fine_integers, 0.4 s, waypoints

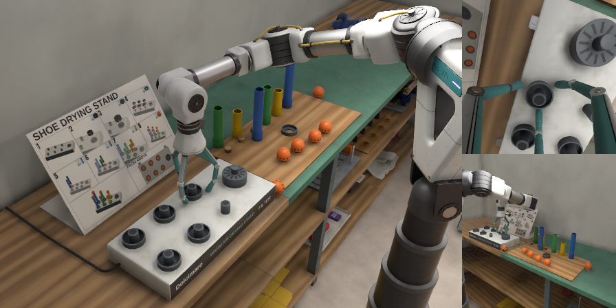R 559 -237 892, 0 1 -100, -58 82 0, 71, tips 0 -42 199, 37 22 199, -36 21 199. Base. Camera 578 773 1742, -10 -80 -58, -99 12 1
55860,-23660,89179,-9480,29918,73,7135,0,-4194,19887,3671,2165,19932,-3607,2086,19928,0,0,0

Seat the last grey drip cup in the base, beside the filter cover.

54388,-24468,95567,-9499,29989,108,8270,0,-4794,19887,4171,2365,19932,-4107,2386,19928,-3,-7,2
